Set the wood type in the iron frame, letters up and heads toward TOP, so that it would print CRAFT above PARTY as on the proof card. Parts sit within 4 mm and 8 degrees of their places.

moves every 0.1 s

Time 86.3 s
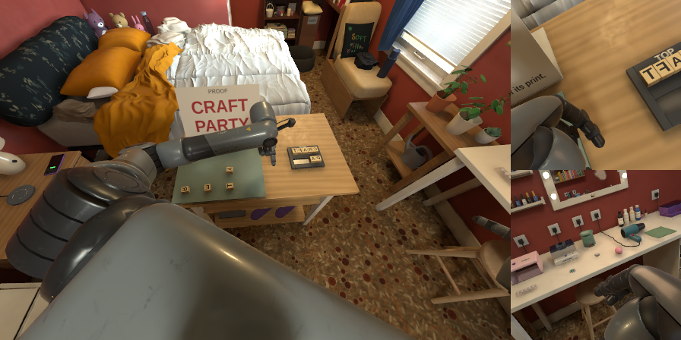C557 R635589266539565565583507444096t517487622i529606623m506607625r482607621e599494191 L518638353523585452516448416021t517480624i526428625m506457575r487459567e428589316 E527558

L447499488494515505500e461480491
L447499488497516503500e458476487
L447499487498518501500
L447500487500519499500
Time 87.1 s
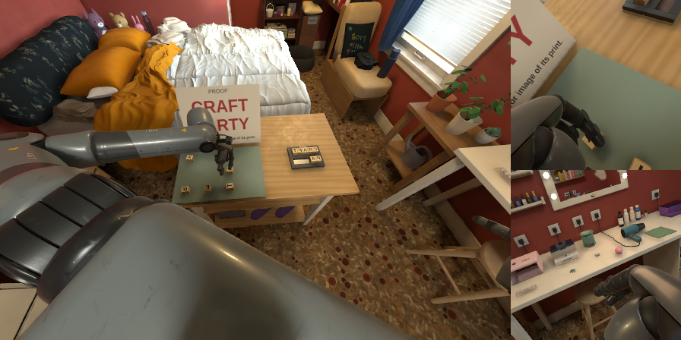C557 R635589266539565565583507444096t517487622i529606623m506607625r482607621e599494191 L469637341495587450465452420021t517480624i526428625m506457575r487459567e392561297 E527558

L458501488504519491500e481442477
L464502490504517491500e486469474
L466503491504516490500e486494466
L465503491503516490500e487507462
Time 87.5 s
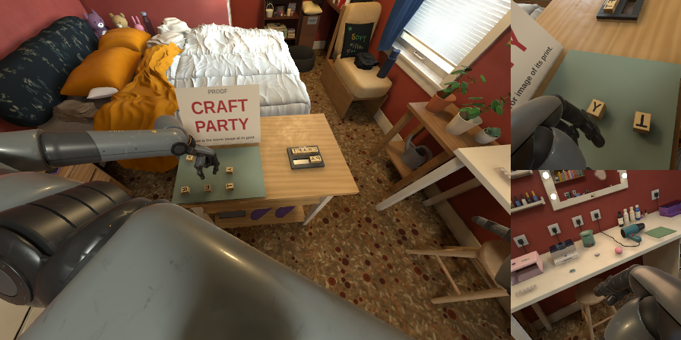C557 R635589266539565565583507444096t517487622i529606623m506607625r482607621e599494191 L453638337495590457439463430021t517480624i526428625m506457575r487459567e384546285 E527558

L465502491503516490500e490510464
L467503491503516489500
L469505492502516488500
L470506493502517488500
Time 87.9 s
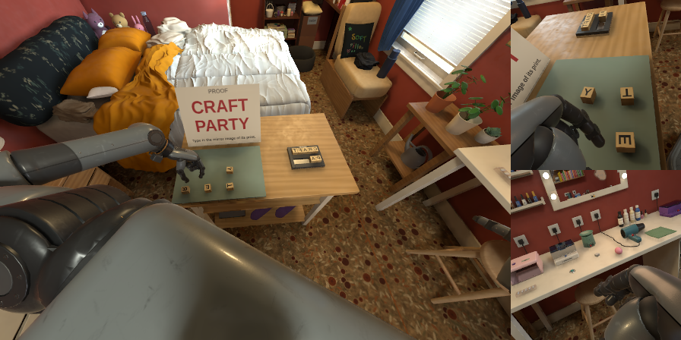C557 R635588266539565565583506444096t517487622i529606623m506607625r482607621e599494191 L441639334501592461421476443021t517480624i526428625m506457575r487459567e381552271 E527558

L472506493501517488500
L475507494500515488500
L481509496500511490500
L488510497500508494500
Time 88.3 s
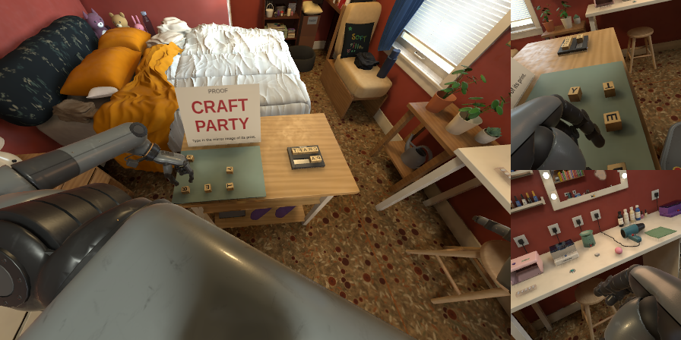C557 R635588266539565565583506444096t517487622i529606623m506607625r482607621e599494191 L430643332509592461408493462021t517480624i526428625m506457575r487459567e382560266 E527558

L494506498
hold
hold
L500500500500500500500
L500500500
